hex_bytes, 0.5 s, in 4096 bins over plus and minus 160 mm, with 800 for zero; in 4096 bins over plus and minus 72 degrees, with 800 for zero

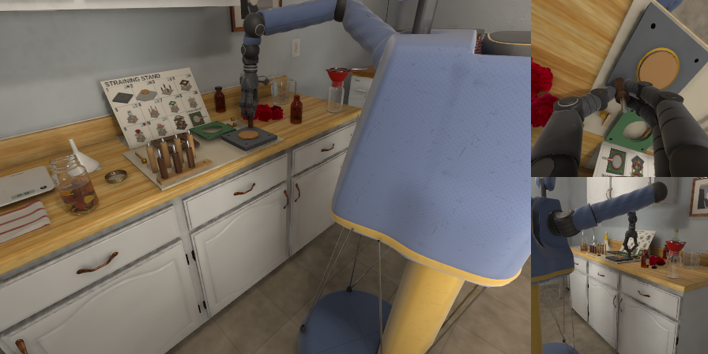R -78 410 1251, -4 100 -5, -37 -6 -93, 12, tips 0 -17 176, 15 15 178, -15 19 178. Base. Camera 1426, -1 52 86, 100 2 0

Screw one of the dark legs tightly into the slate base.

81F81E80381A7ACD6AFFF8008008008008008008007F17F3800800800
